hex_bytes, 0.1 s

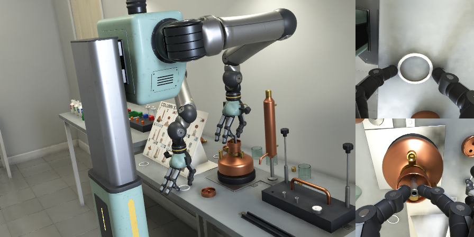R 183 477 1443, -2 100 -1, -83 -2 -56, 6, tips 0 -14 145, 23 78 145, 0 10 146, -23 78 145. L -48 657 1405, 1 100 0, 78 -1 62, 45, tips 0 33 145, 23 -98 134, 0 -30 146, -23 -103 129. Base. Camera 674, -3 26 97, 99 11 0

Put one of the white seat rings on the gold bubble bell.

804800832800800800FFF800800800800800800800800800800800800800800800800800800A278008008008008008008007F2809800800800800800800
